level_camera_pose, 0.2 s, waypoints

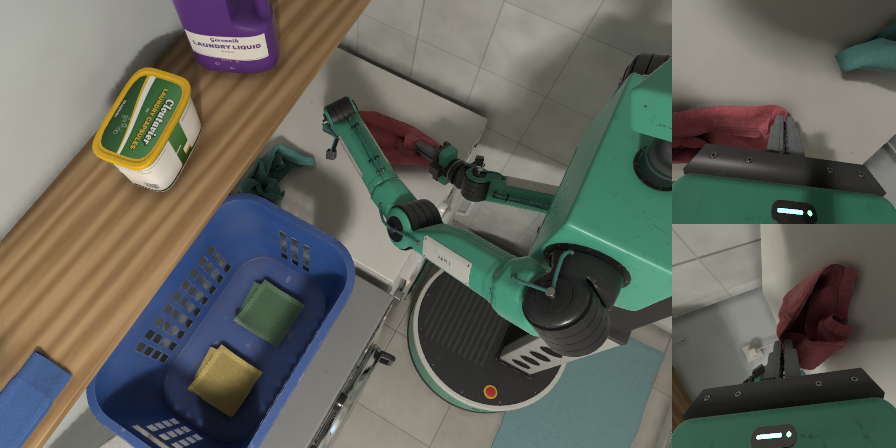R 217 1338 757, -62 31 72, 8 94 -33, 3. L 5 1363 790, 6 98 18, -86 -4 50, 3. Base. Camera 1403, -2 93 36, 100 2 0
R554835439438531572508594467003 L501841448506598518414496550003 B500500500

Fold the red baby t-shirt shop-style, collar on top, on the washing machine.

R554833440436526572503595469003 L501841448506598517414496550000
